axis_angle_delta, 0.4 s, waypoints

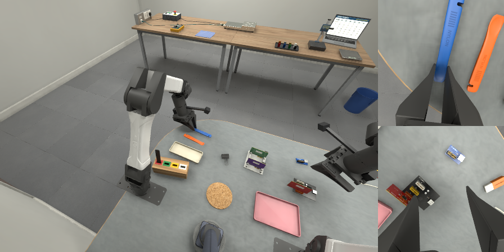R 362 -294 129, 23 3 -97, 81 -56 18, 72. L 423 217 17, -3 -26 -97, -99 11 0, 17. Camera -88 31 643, 61 26 -75, 39 -92 0

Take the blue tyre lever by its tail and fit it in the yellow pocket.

right position: -0.2 6.3 1.5; rotation: -0.23 -0.53 0.82 17.6; gripper: 6.8
left position: -1.7 0.6 5.3; rotation: -0.69 0.08 0.72 10.0; gripper: 1.2
